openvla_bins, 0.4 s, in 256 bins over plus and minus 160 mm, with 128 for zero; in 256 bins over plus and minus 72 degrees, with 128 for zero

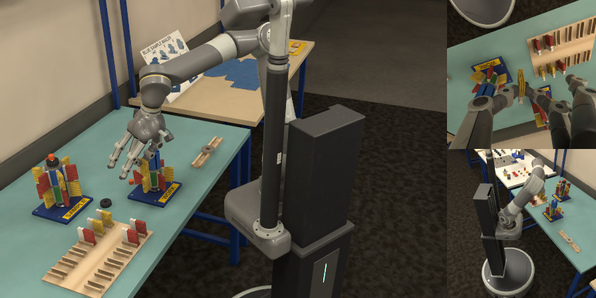R -257 32 1410, -23 80 55, -66 28 -69, 3, tips 0 -15 175, 30 95 176, 0 12 177, -30 95 176. Base. Camera 986, -1 -86 -51

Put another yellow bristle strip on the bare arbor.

146 77 171 128 139 133 0 128 128 128 128 128 128 128 128 128 128 128 128 128 128 128
